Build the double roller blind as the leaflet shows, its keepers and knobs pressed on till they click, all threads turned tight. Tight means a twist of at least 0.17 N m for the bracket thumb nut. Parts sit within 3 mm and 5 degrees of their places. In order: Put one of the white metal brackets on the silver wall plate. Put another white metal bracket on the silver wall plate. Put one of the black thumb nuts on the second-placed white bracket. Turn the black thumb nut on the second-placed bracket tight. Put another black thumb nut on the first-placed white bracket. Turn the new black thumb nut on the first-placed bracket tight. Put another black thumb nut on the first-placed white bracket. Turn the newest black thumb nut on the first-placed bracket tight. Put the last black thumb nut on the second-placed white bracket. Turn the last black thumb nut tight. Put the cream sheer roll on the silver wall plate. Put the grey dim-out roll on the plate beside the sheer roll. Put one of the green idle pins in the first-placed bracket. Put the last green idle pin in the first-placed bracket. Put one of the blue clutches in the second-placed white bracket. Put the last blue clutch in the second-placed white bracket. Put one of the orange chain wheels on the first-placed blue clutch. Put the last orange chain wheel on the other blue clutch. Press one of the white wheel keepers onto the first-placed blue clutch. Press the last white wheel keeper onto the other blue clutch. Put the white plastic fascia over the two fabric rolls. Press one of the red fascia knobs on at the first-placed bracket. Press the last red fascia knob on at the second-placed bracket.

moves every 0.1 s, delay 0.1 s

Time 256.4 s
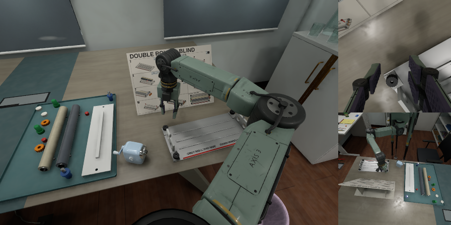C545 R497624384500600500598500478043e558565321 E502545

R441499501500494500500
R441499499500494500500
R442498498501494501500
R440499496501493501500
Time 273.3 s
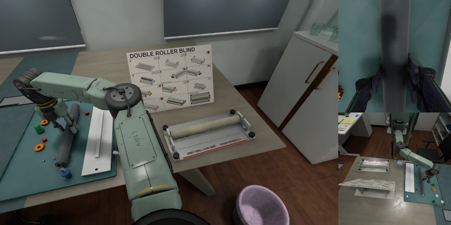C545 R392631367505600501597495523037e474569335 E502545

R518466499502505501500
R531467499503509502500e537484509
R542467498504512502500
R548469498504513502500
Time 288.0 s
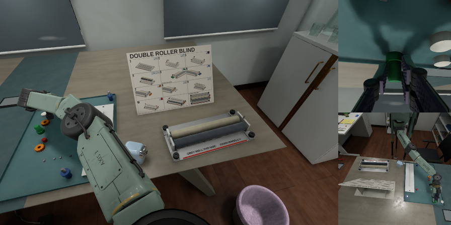C545 R354635411467567567410500456021e450577323 E502545

hold
R500487500
R502475500499500501500
R511469497496502503500
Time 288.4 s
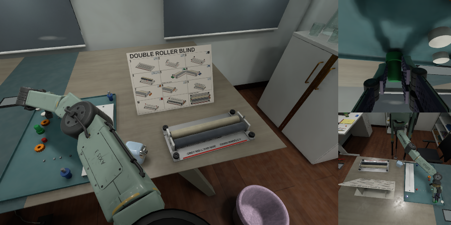C545 R354630411467567567410499456020e451574324 E502545

R522471493491503506500
R538474489486505509500
R549478485482506512500
R554483483479507513500
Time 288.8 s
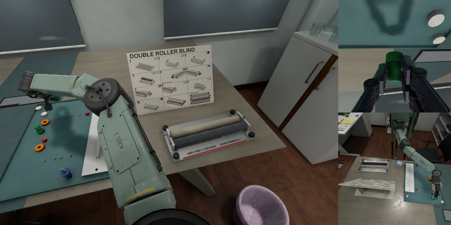C545 R368619406462573557409481464020e473561334 E502545

R555486483477508512500
R557490482476509511500
R556493482477509510500
R557496482476509510500
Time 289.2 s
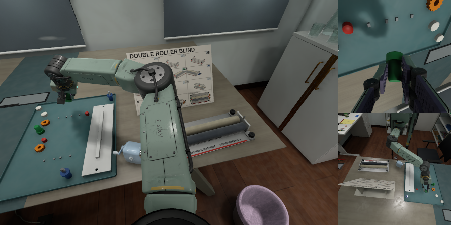C545 R392614399455581538411457486020e502557339 E502545

R558498481475509509500
R556500482475509507500
R556502482475510506500
R558504481474511505500
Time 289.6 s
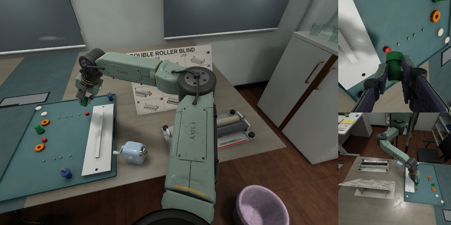C545 R416613391449585516416447515020e526561337 E502545

R557506481475510504500
R558508481474510502500
R556509481474509501500
R557511482474510500500
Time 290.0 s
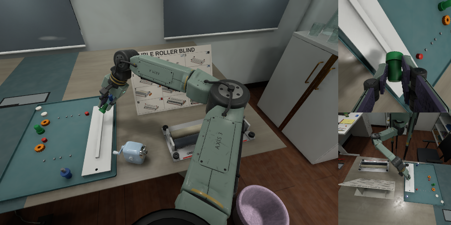C545 R440616383447584493423455545020e543568331 E502545

R557514482474510499500
R555517482475509497500
R555520482476508496500
R553523483477508496500e519511488
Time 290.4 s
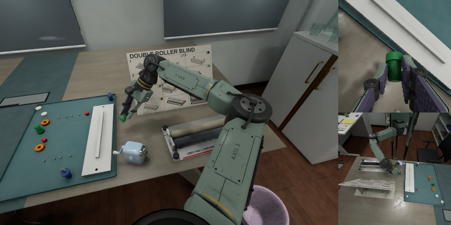C545 R463622375446580472430477568020e555574324 E502545

R548523485478507496500e513509491
R537519488483505496500
R525514492489503497500
R513508496494502498500
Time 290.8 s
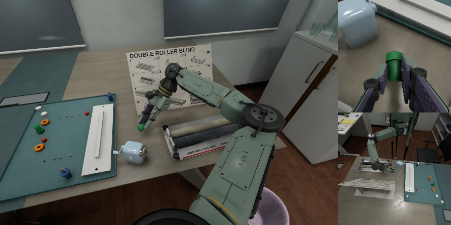C545 R479629370447573457435498576020e560577320 E502545

hold
R500500500
hold
R500501500
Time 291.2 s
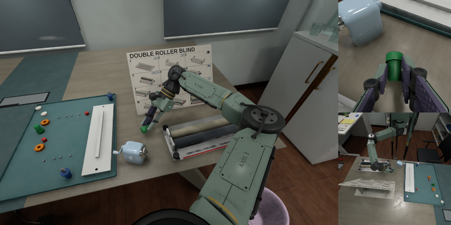C545 R480630370447573456436500577020e560577320 E502545

R500506500
R500511500
R500513500
R500512500
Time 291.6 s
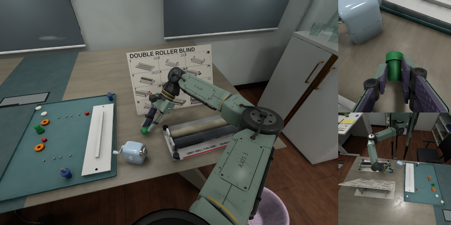C545 R480634370447573456436500577020e560579320 E502545

hold
R500502500
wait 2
R500500500
R500501500
R500502500
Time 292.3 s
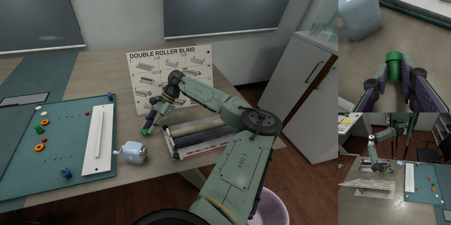C545 R480636370447573456436500577020e560580320 E502545

R500503500
hold
R500501500
hold
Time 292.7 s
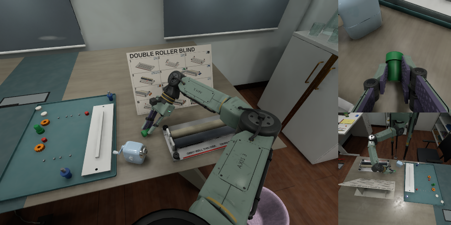C545 R480637370447573456436500577020e560581320 E502545

hold
R500501500
hold
R500502500
R500503500
R500500500
hold
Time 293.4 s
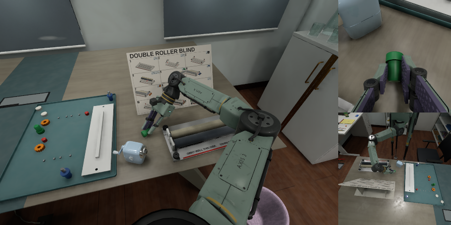C545 R480637370447573456436500577020e560581320 E502545

hold
hold
hold
hold
R500500500500500500513
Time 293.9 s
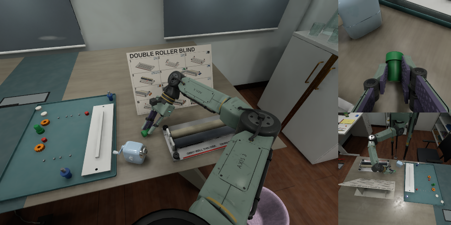C545 R480637370447573456436500577020e560581320 E502545

hold
hold
hold
hold
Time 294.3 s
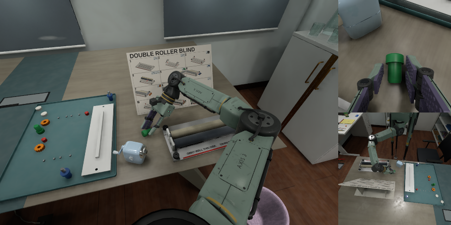C545 R480637370447573456436500577034e560581320 E502545

hold
hold
R502490502
R503480503501500498512
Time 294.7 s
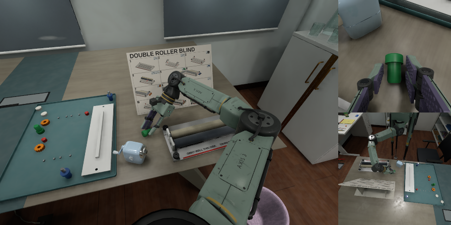C545 R481635370447573456436500577034e560580320 E502545

R499479499507500492500
R494483494513500485500
R489488491518500479500
R487491489520500475500
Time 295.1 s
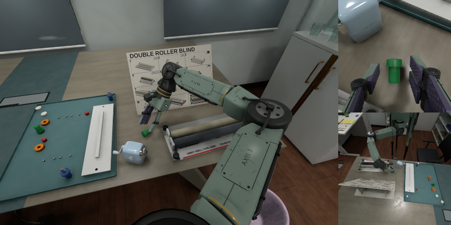C545 R479628368463588470436500577046e561566319 E502545

R485493488521500475500
R487494489519500477500
R490495492515499482500e477467505
R493497495510500488500e486488505
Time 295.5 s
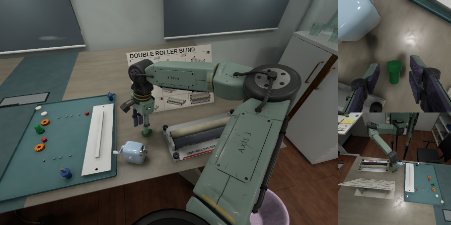C545 R473626364495600495436500577046e552546321 E502545

R496498498505500494500e494499504
Re498501502
R500500499500500500500
hold
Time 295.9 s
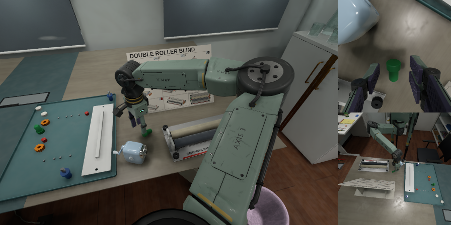C545 R472625363500600500436500577046e551546321 E502545

hold
R501510500
R503520500
R502523500
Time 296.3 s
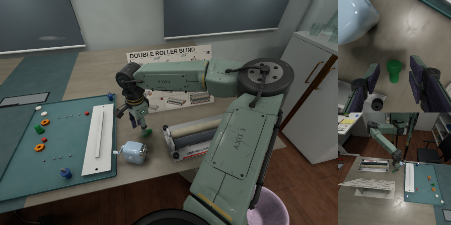C545 R473629363500600500436500577046e551548322 E502545

R501519501
R500516500
R500514500
R500509500
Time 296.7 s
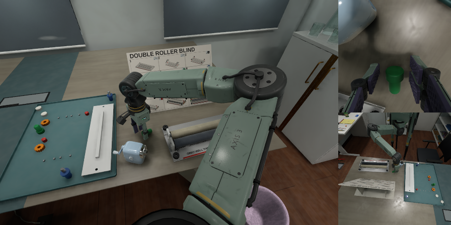C545 R473637363500600500436500577046e551551323 E502545

hold
hold
R500500500500500500460
R500500500500500500460
R500500500500500500460
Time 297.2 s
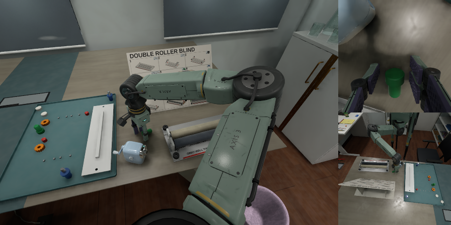C545 R473638363500600500436500577043e551552323 E502545

R500500500500500500460
hold
hold
hold
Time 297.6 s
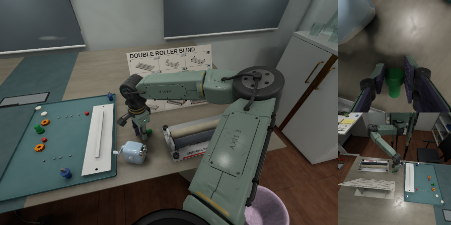C545 R473638363500600500436500577028e551552323 E502545

hold
hold
hold
R501487499
R502474497500501499500
